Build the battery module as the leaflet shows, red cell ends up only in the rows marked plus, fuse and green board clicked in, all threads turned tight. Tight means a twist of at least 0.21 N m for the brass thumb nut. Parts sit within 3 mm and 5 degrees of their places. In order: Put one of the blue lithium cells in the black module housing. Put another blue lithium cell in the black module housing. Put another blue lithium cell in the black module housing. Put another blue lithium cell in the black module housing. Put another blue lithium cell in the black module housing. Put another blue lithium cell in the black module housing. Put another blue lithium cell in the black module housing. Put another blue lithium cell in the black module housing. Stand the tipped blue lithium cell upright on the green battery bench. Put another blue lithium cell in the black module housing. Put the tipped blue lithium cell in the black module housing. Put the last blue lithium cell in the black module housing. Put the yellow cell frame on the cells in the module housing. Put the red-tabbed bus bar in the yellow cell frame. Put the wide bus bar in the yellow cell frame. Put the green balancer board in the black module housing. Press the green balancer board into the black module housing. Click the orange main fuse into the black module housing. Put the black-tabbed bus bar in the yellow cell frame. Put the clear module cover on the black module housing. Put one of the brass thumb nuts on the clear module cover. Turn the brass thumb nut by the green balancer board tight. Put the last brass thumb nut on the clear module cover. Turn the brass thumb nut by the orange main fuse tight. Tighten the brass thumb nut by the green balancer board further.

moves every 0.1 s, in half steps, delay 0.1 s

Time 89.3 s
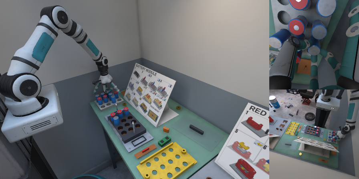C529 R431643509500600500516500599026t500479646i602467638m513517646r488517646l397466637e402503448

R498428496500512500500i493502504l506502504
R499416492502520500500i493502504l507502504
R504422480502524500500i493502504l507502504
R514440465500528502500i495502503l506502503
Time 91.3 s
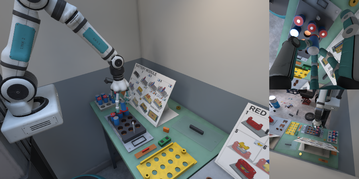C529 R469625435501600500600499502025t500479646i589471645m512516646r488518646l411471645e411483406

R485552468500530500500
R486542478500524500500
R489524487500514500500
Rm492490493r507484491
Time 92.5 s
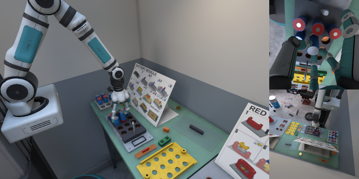C529 R466636431499600498599500484025t500479646i589471645m511516645r487518647l411471645e418487409

R498510498
R498508498
R500508498m494491495r508483490
R500508498
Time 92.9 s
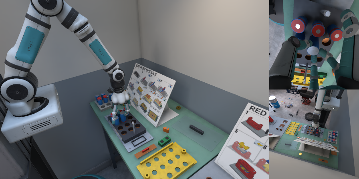C529 R466639431499600498599500484025t500479646i589471645m511516645r487518647l411471645e419488409

R498510498
R498510498
R498510498
R500508498
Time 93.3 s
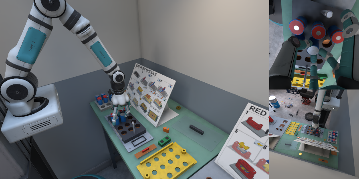C529 R466642431499600498599500484026t500479646i589471645m511516646r486517647l411471645e421490410

R500508498
R498506498
R498504498
hold
Rt499517490m493492495r511485490
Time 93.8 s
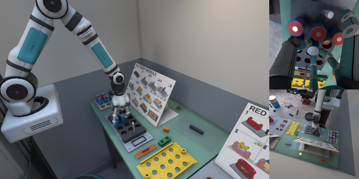C529 R466643431499600498599500484025t500479646i589471645m511516646r485517646l411471645e422491411

hold
R498500498t500509496m497496498r506492496
R498496498t500500501m500499500r500499500
R498494500t500499500m501500500r499500500
Rm500501500
R498486498t500500499m500501500r500500499
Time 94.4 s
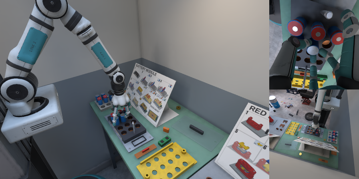C529 R466642431499600498599500484029t500477647i589471645m512517646r484518647l411471645e422490411

R498468498t500500499m501501499r500501499
R495452506500502500500t500496499i502500499m503504499r498504499l498499499
R486446523500506500500t500492500i512496494m505507500r497507500l488496493
R473448543502514500500i513496492m505507501l484495490
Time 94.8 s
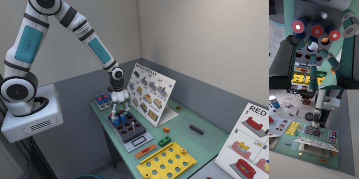C529 R466635432500600498598500483034t500475646i591470644m514519645r483520646l410471645e418487409

R463454567502522500500i513496492r499504501l484495489
R459466582500528500500i510497493l488496491
R458480590500530500500i510497492l492497493
R458496592502532500500l495498495
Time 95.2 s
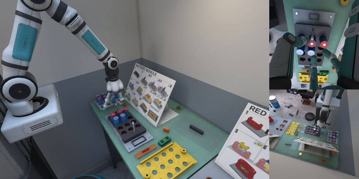C529 R457626450500600498593499463045t500469646i608465634m518525646r481525647l390464632e407483414

R460508592502534500500
R460514590502536500500i504499496
R460520590502536500500l499500499
R458522590504536500500i503499497
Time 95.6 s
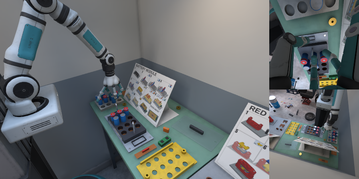C529 R450629468500600498582499443046t500469646i610464631m518525646r481525647l388463629e406486421

R459524588504536500500i504499497
R461524586502536500500
R463524585502536500500i502499498
R466520573502530498500
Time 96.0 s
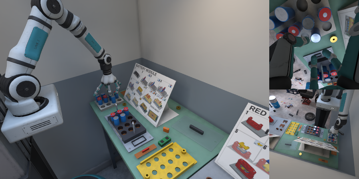C529 R440635491500600499561499421046t500469646i613464629m518525646r481525647l388464629e405494436

R474514554502522498500
R485508533504514500500i499500501
hold
R500498500502502500500
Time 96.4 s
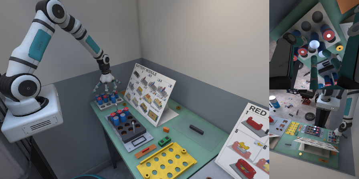C529 R437638499500600500551500414046t500469646i613463629m518525646r481525647l388464629e404497441

hold
hold
R500514498t500503500m498498500r503497499
R500528496t500504500m498497500r504495499
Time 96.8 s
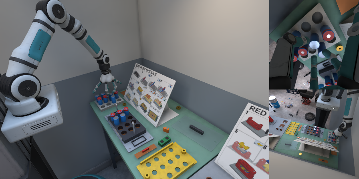C529 R437638499500600500551500414045t500469646i613463629m518525646r481525647l388464629e404497441

R500532496498500500500t500504500m498497500
R500524498t500504500m498496500r503496500
R498512498t500504500m497496500r502497500
Rt500504500r502497500
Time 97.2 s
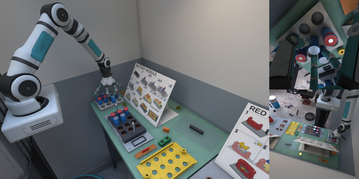C529 R437644499500600499551499414035t500475646i613463629m515521646r485520646l388464629e406501444

Rt500504500m497496500r503496500
Rt500504500m497496500
Rt500501500m499499500r500499500
Rt500507496i498501501m496495496r504495496l501500502
Rt500513492i496502504m493490493r508490493l503501503
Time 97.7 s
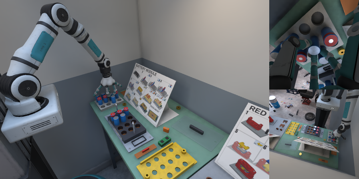C529 R437644499500600499551499414029t500478647i613463629m513518647r487518647l388464629e406501444

Rt500517490i494502505m490487491r510487491l506502505
Ri494502505l506502505
R500490496i494502505l506502505
R500472496i494502505l506502505
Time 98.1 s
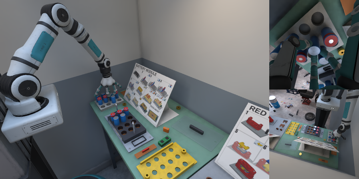C529 R437644499500600499551499414026t500479645i607465634m513517646r487517646l392465633e406501445

R498450498502498500500i494502504l506502504
R498428496502494500500i494502504l506502504
R501416490500490500500i495501503l506502504
R506426483500488502500i494502504l507502504
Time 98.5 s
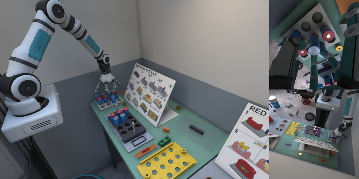C529 R437635499500600500553500415026t500479645i600468640m513517646r487517646l399467639e403496440

R515444469500486502500l507502504
R530460447500484500500l507502504
R544468426500480500500l506502503
R551478411500478500500
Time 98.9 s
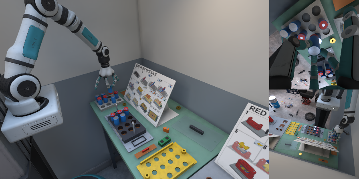C529 R442622490500600501563501422026t500479645i594470643m513517646r487517646l408470644e401487428

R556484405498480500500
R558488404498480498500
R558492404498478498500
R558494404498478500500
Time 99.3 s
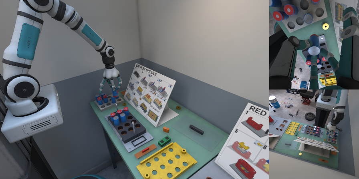C529 R454619470500600501575500433026t500479645i594470644m513517646r487517646l411471645e404483418

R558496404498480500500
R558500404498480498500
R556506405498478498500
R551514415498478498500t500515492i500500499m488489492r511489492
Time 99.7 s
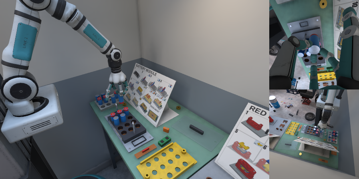C529 R467619450500600500584500446012t500488641i594470644m509512643r491512643l411471645e408482410

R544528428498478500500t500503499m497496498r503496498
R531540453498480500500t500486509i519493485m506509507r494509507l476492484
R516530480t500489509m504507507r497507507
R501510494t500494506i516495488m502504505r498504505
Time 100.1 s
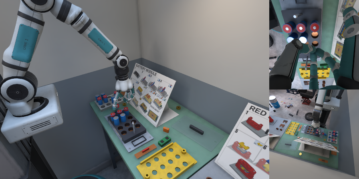C529 R475626437500600499591500459011t500487643i602467637m509510643r491510643l399467639e415486408

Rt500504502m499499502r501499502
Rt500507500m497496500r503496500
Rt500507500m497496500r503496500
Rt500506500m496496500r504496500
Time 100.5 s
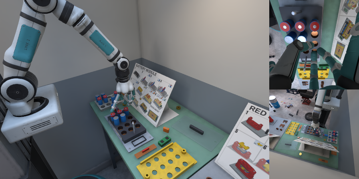C529 R475626437501600499591499459010t500489647i613463629m508511647r492511647l387463629e415485408

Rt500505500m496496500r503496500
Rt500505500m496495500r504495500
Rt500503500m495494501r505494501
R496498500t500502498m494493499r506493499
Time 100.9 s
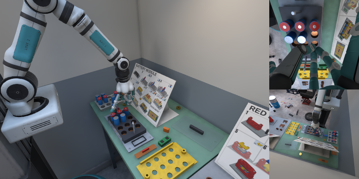C529 R475626437501600499591499459001t500494647i613463629m507507649r493507648l387463629e415485408

R488502515t500496499m499500500r501500500
R476506536500498500500t500484501m507512500r493512500
R462512556500496500500t500479500m511519498r489519498
R453516569t500480500r490517499
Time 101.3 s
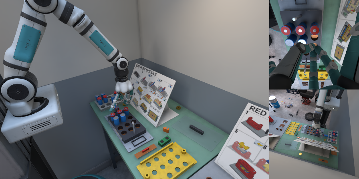C529 R471627442501600499592499460012t500484648i613463629m509510650r491510649l387463629e414486412

R450516577502496500500t500489499m508512498r492512498
R449516581
R447516581502496500500m502503499
R448516579502496502500
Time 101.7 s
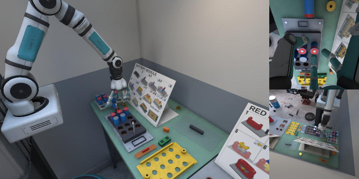C529 R461631460501600499593499462044t500469647i613463629m518524647r482524647l387463629e412488421

R450516579502496502500
R450518579502496500500
R450518577502496500500
R453516569
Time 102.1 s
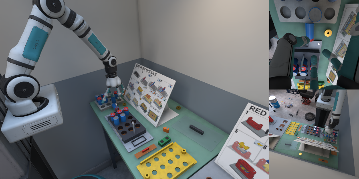C529 R451635476500600499594499465046t500469647i613463629m518525647r481525647l387463629e410491429

R464512555502498500500
R476506538
R486502517502498500500
hold
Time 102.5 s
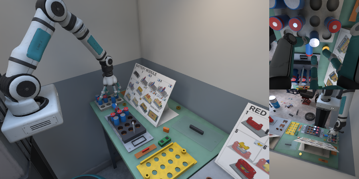C529 R443638489500600499594499467046t500469647i613463629m518525647r481525647l387463629e407495437

R498498498
hold
R500500498t500503500m499498500r502498500
R500514498t500506500m497496500r504495500
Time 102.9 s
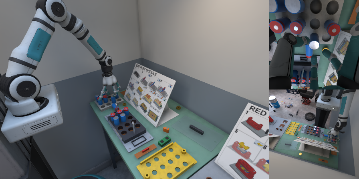C529 R443638489500600500594500467045t500470647i613463629m518525647r482525647l387463629e407495437

R500526498502500502500m497496500
R498528496t500506500m497496500r504495500
R500522496t500506500m497496500r504495500
R498512496t500506500m497496500r504495500
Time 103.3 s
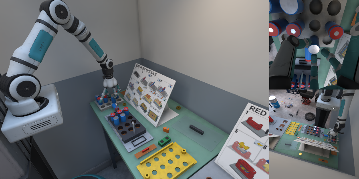C529 R443644489499600500594501467031t500477647i613463629m515520647r486519647l387463629e409499440

Rt500501500m497496500
Rt500502499m499499500r502497499
Rt500509495i498501502m496494496r505492495l501501501
Rt500517491i494502505m492490493r509488492l504502504
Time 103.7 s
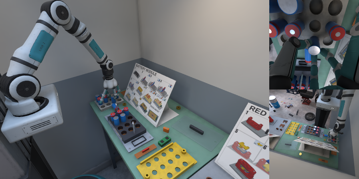C529 R443644489499600500594501467029t500478647i613463629m514518647r487518648l387463629e409499440

Rt500520489m490486491r511485490l507502506
R500498498i494502505
Ri494502505l506502505
R500496498i494502505l506502505
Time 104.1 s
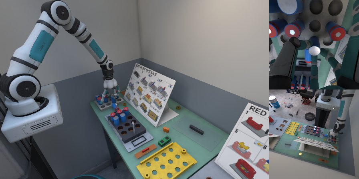C529 R443644489499600500594501467026t500480647i606466635m513518646r488517647l394465635e409499440

R500492498i494502504l506502505
R500476498i494502504
R500462496i493502504
R503454490i493502504
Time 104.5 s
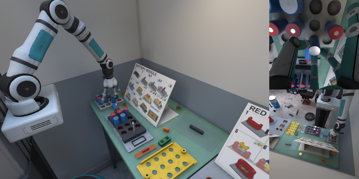C529 R443641489499600500594501467026t500480647i599468640m513518646r488517647l400467640e409498439

R510452479i493502504
R524450458i493502503
R538452440
R546458424
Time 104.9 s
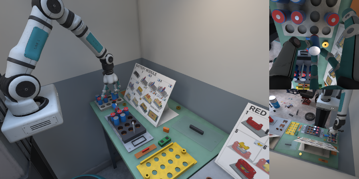C529 R448630481499600501594501467026t500480647i590471644m513518646r488517647l400467640e407490429

R549466417498500498500
R551472413
R551474411r509484491
R552478409
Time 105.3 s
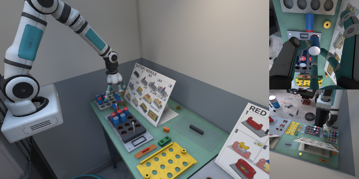C529 R458625466500600500594500467026t500480647i589471645m513518646r488517647l400467640e408486421

R552482411
R552486411
R551492415
R542504428
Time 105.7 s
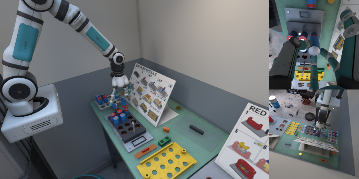C529 R469622446500600500594500467026t500480647i589471645m513518646r487517647l400467640e410484411

R532516447
R522534466
R514548479
R507552491500500500500
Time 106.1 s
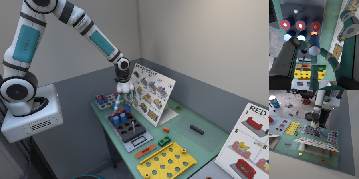C529 R475627436500600500594500467026t500480647i589471645m513518646r487517647l400467640e415485408

R500544498
R498524500
hold
hold
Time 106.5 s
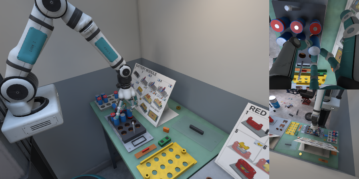C529 R476635436500600500594500467026t500480647i589471645m513518646r487517647l400467640e422490410

hold
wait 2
R498502496
R498504496
R498508498
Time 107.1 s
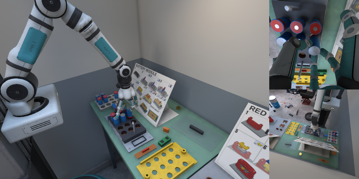C529 R476636436500600500594500467026t500480647i589471645m513518646r487517647l400467640e422490410

R498508498
R498510498
R500508498
R500508498
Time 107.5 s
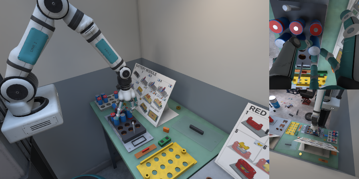C529 R476638436500600500594500467026t500480647i589471645m513518646r487517647l400467640e423492411

R498508498
R498510498
R498510498
R500510498t500518490r510485490
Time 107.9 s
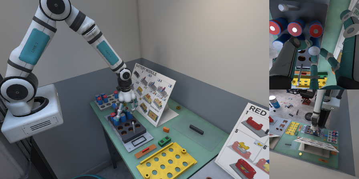C529 R476641436500600500594500467026t500480647i589471645m513518646r487517647l400467640e425493412

R500508498
R498508498
R498506498
hold
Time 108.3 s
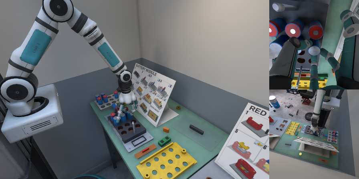C529 R476643436500600500594500467026t500480647i589471645m513518646r488517647l400467640e426494412

hold
R498498498t500513493m493490494r507489493
R500496498t500504498m498497498r502497498
Rt500499500m500501500r500501500
R500492498
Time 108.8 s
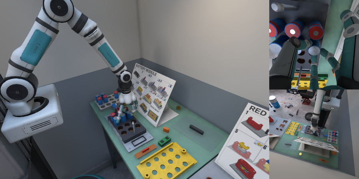C529 R476643436500600500594500467028t500479647i589471645m513518647r487518647l400467640e426494412

R498478498m500501500r500501500
R498462500t500500499m501500500r499500500
R493456511502498500500t500497499i503499499m502502499r497503499l498499499
R485458527504496502500t500493500i510497495m504505500r496505500l494498495
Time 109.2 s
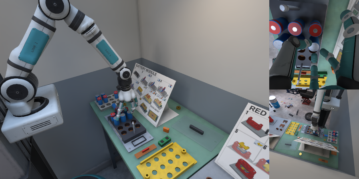C529 R475636437500600501595500468031t500477646i589471644m514519647r486519647l400467640e422491411

R476470554506492503500t500492500i513496492m504506500r496506499l491497493
R468482575508488505500i515495490r497504500
R461494588508486505500t500497500i514495491l494498495
R458500590508486505500l496499497
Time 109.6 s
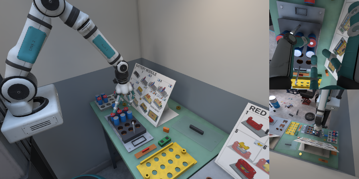C529 R469632452497600505597504475045t500470646i606466635m518525647r482524647l393465634e418489416

R458506590510486505500i506498495l496499497
R460506590510488503500i503499497
R459508588510486503500l496499496
R460508590512486503500
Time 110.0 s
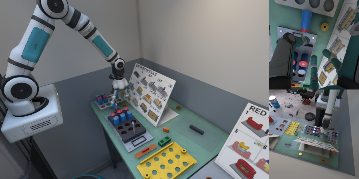C529 R460634473494599510599508486046t500469646i612464630m518525647r482525647l390464632e416492424

R460510590512486503500
R461510588510486503500i501500500l497499497
R461510586510488503500
R463508581510488503500
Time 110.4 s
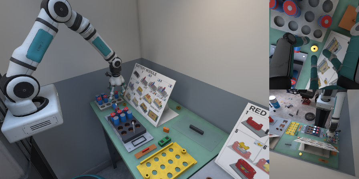C529 R453636490491598515599510495046t500469646i613463629m518525647r482525647l390464632e415496431

R471506563508490503500
R480504542506494501500
R490500521506496501500
hold
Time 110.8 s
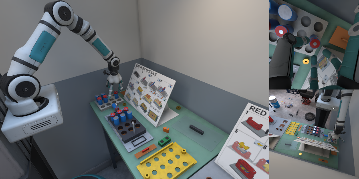C529 R447638504488597519599511502046t500469646i613463629m518525647r482525647l390464632e413500438

hold
hold
R498508500500502500500t500501500m499499500r501499500
R496520502t500505500m497496500r503496500
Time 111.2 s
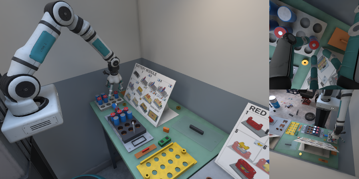C529 R448638504488597520599511502045t500469646i613463629m518525647r482525647l390464632e413500439

R496526502
R498524500t500505500m497496500r503496500
R498520498t500505500m497496500r503496500
R498514498t500504500m497496500r503496500
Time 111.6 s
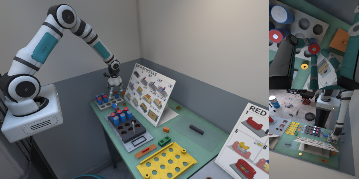C529 R447644505488597520599512502034t500476646i613463629m515521647r485520647l390464632e415504441

R498506498t500505500m497496500r503496500
Rt500501500m497496500
Rt500503498m498497498r502497498
Rt500510494i497501503m495492495r506492495l500500499
Rt500517491i494502505m492488492r509488492l503501502
